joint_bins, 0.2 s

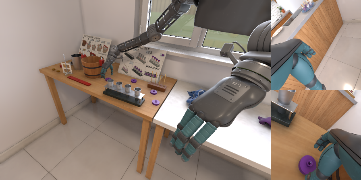R joints 3 42 5 46 89 -50 -80, 419 -607 49, 1 0 -100, 93 38 1, 73, tips 15 3 124, 24 91 126, 6 90 125, -10 40 66. L joints 2 38 -5 126 27 -84 25, 480 297 337, 0 0 -100, -100 0 0, 96, tips 15 12 123, 21 -106 124, 4 -106 125, -13 -107 122. Torso joints 546. Base. Camera 694 394 562, -41 -73 -54, -89 46 6

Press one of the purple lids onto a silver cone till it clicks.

140 124 126 109 128 127 115 182 128 130 128 128 126 128 128 125 128 128 128 128 128 128 128 128 128 128 128 255 128 128 128 128 128 128 128 128 128 128 128 128 128 128 128 128
